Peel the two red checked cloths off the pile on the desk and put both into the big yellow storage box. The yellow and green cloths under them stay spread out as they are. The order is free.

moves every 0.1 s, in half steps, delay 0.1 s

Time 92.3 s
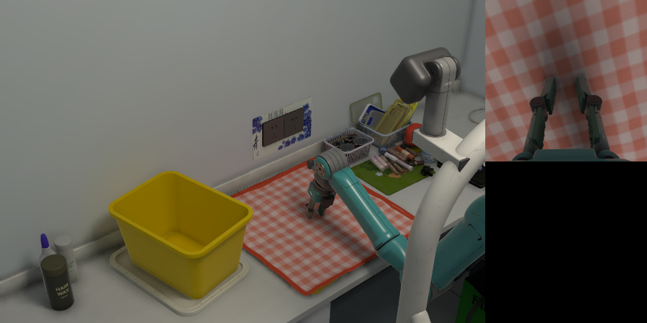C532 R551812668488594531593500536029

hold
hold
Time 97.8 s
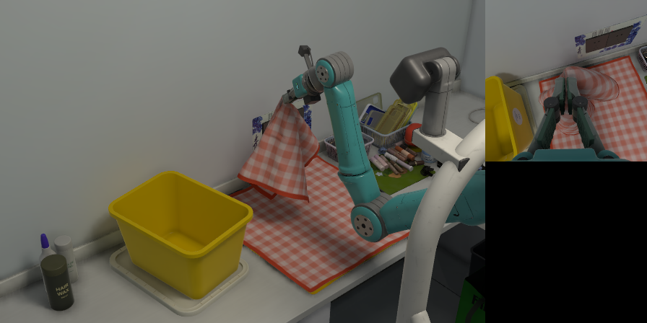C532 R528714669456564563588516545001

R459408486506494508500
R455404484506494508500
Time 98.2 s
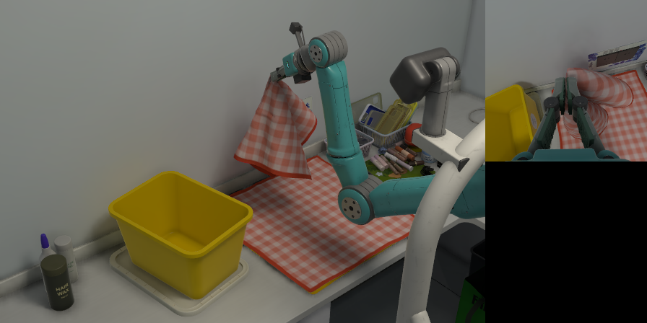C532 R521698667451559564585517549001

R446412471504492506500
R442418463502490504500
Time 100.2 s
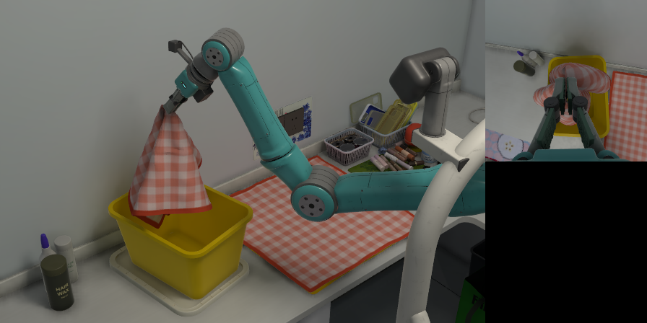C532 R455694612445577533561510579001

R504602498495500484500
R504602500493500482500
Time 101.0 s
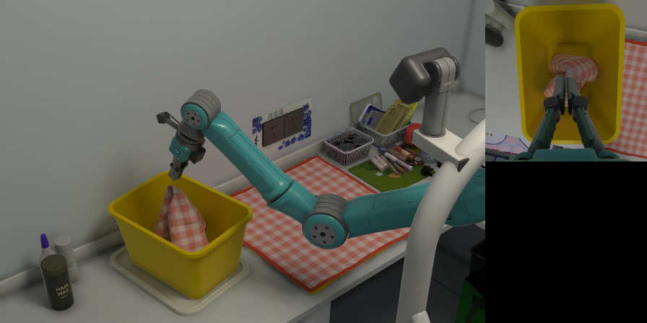C532 R454741612468591525562501578001

R489600511
R487598513
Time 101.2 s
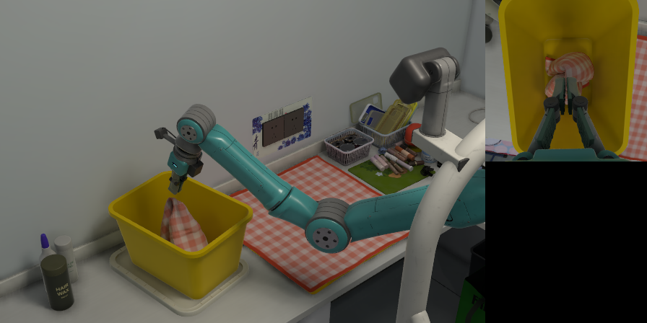C532 R453753614470593524562500578001

R485596515500502500500
R485590515
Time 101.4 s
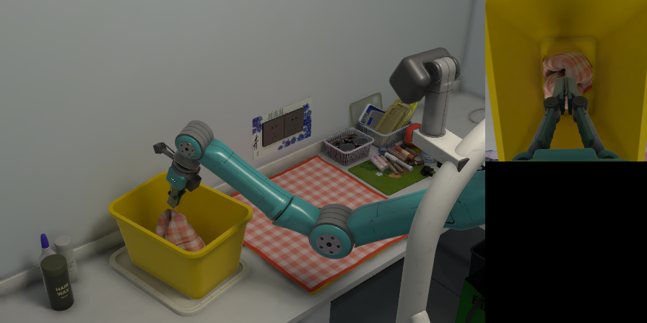C532 R451764615470593524562500578001

R485578515
R489560511
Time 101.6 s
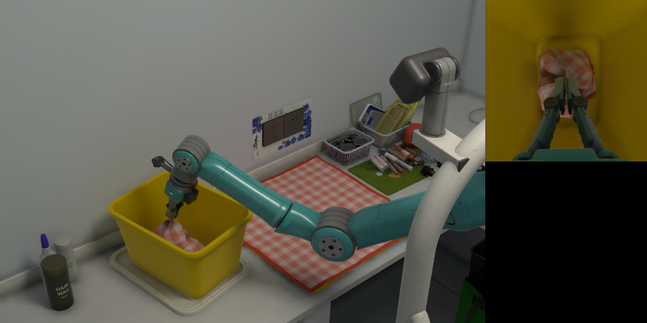C532 R450773616471593524563500578001

R492544508
R496522504
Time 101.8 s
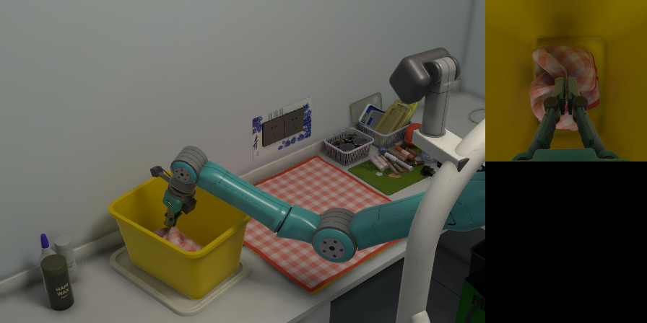C532 R447783618471593524563500578001

hold
hold
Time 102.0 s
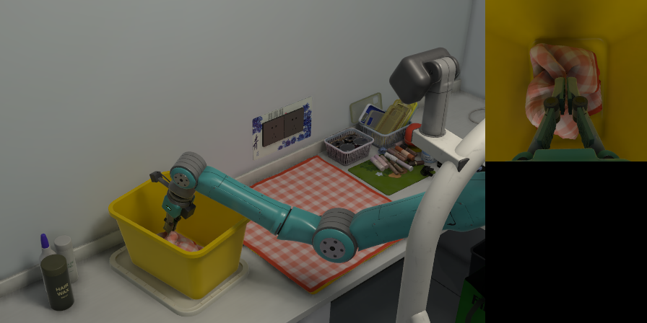C532 R447786619471593524563500578001

hold
hold
hold
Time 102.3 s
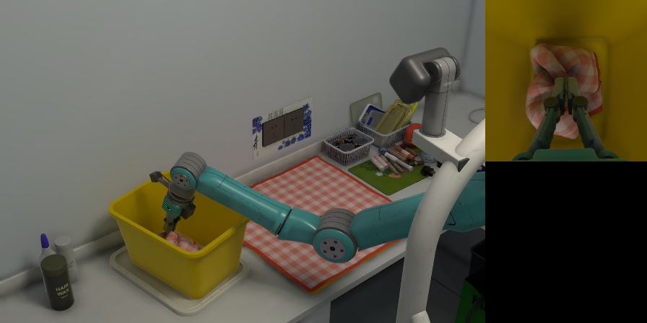C532 R447786619471593524563500578001

R504494500
hold
hold
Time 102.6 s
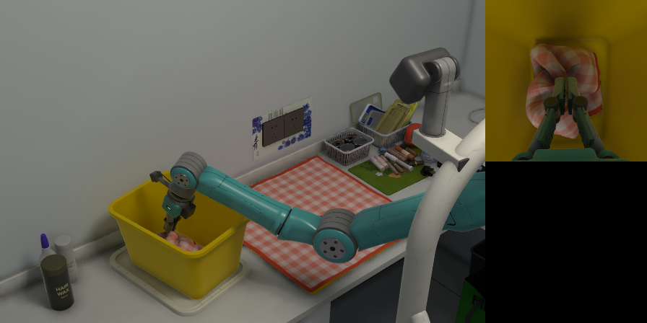C532 R447786619471593524563500578001

R502496500
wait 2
R502496500500502502528
hold
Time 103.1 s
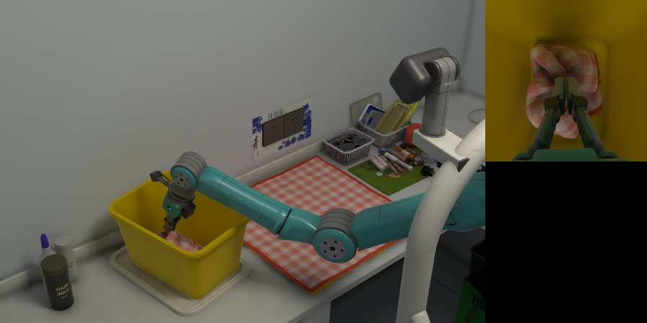C532 R447786619471593524563500578001

R502496500502500500500
hold
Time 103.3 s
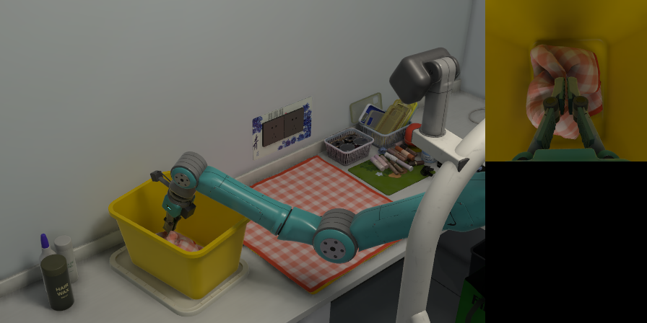C532 R447786619470592524564500577006

hold
hold
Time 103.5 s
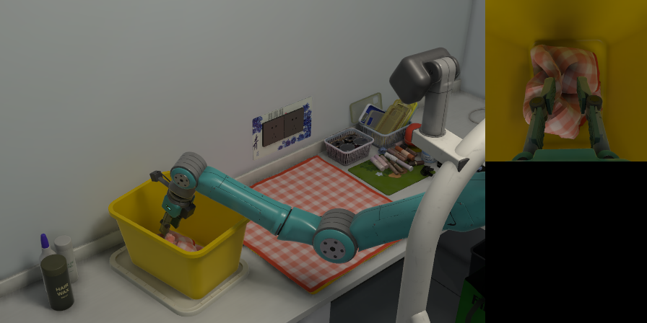C532 R447786619471592525564500577030

R504486498
R504468498
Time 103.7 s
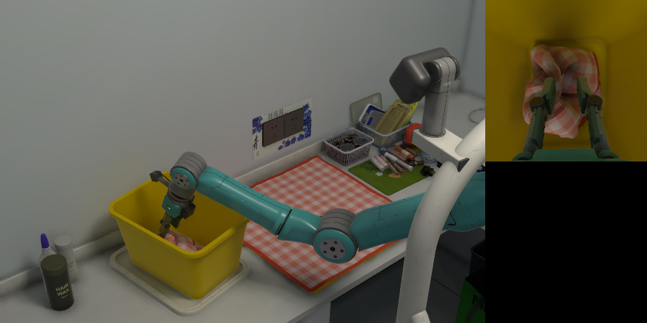C532 R447786619471592525564500577030

R508444502
R514424505
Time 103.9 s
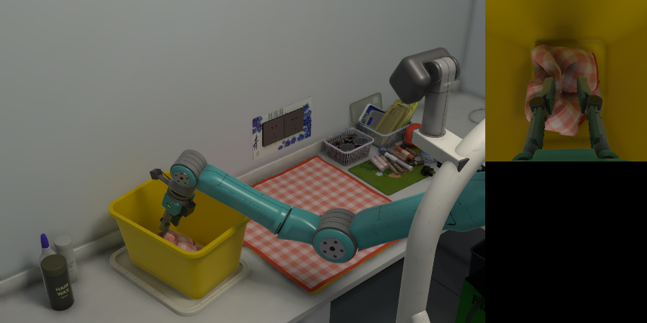C532 R447783619470592525564500577030

R525412511498502500500
R537408518498504500500
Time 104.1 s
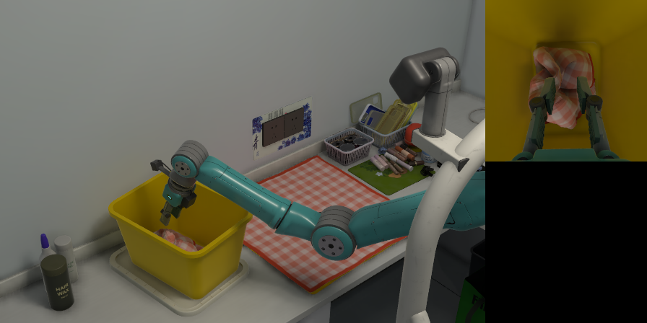C532 R448777619470592525564500577030

R555418525500506498500
R572432532500508498500
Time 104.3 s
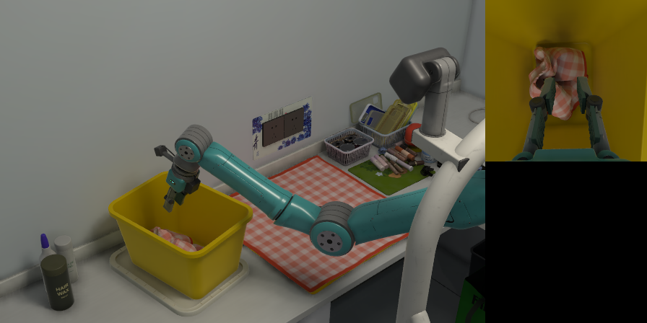C532 R451767621470592525564500576030

R584452540500510500500
R590472543500510500500
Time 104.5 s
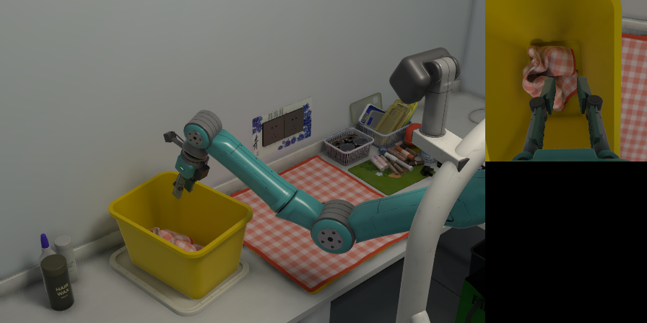C532 R459757625472592526567500574030

R593488545502510504500
R595500547505512510500
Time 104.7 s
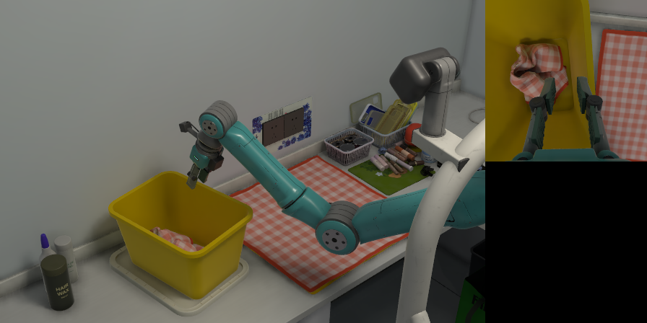C532 R466754629472592526569500572030

R597510547505512512500
R595518547504512508500
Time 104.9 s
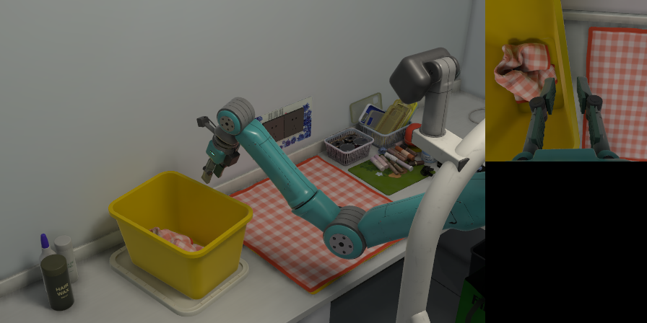C532 R476754634470591529572501570030

R593524545504514506500
R593528545504514504500
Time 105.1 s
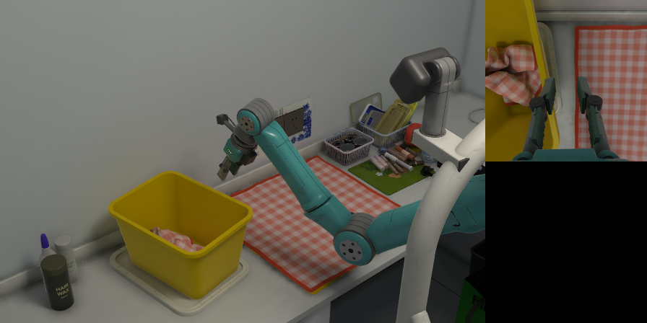C532 R489756640468589532575504566030

R590534543502514500500
R588538541500514498500
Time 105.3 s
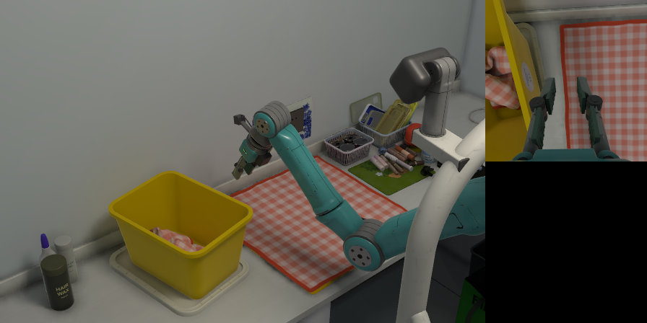C532 R497758644467588535578504563030

R584544542498512498500
R582550540496512496500
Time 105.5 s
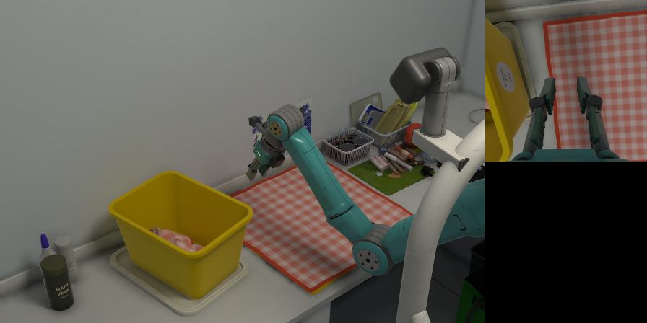C532 R509764650470588537582504557030

R578556536494512492500
R574562532491512490500
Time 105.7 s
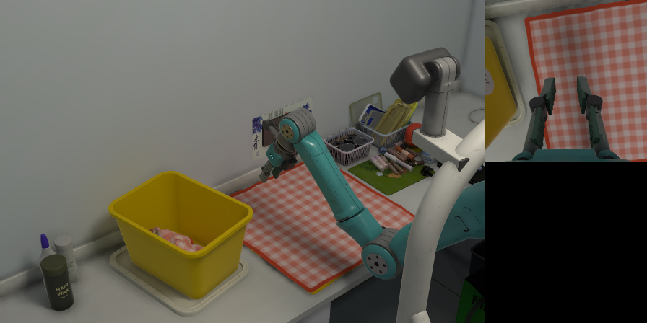C532 R518769655472589537584504554030

R570570530491512488500
R564576529489512489500
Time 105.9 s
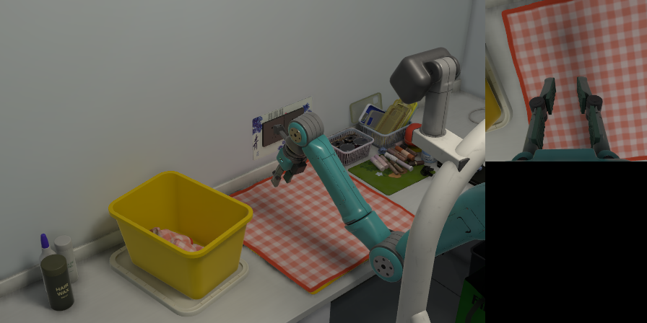C532 R526777659477591535587503550030

R555582525491510490500
R547586521496508494500
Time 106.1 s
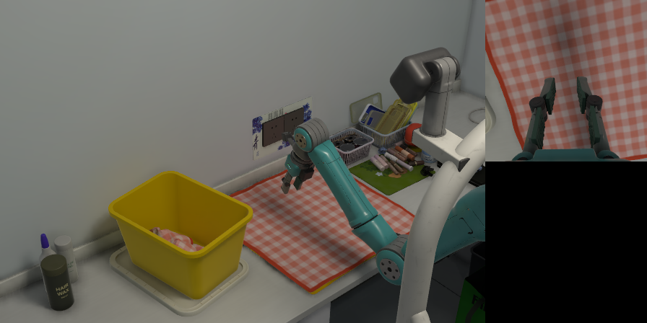C532 R533785662482593532589501546030

R537584516498506498500
R527574511500504500500
